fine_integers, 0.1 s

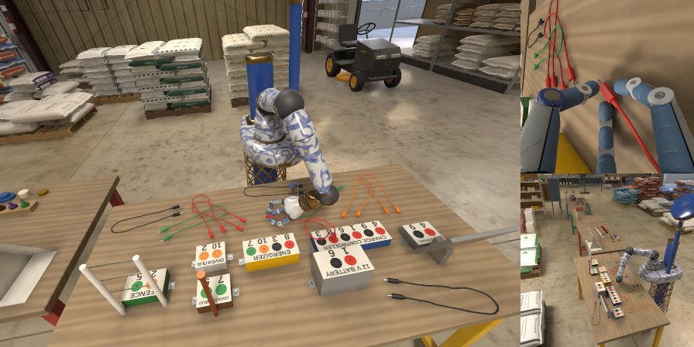R 436 -65 18, -35 -72 -60, 27 54 -80, 23, tips 0 -20 147, 18 8 146, -18 8 146. Base. Camera 1083 -172 714, -80 9 -60, 15 99 -6
43628,-6480,1789,-5981,-25753,12851,2275,0,-1953,14690,1761,761,14621,-1784,764,14620,0,0,0

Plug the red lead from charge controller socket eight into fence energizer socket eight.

43604,-6567,1465,-5981,-25753,12844,1285,0,-1553,14490,1261,761,14421,-1284,764,14420,1,-6,-1
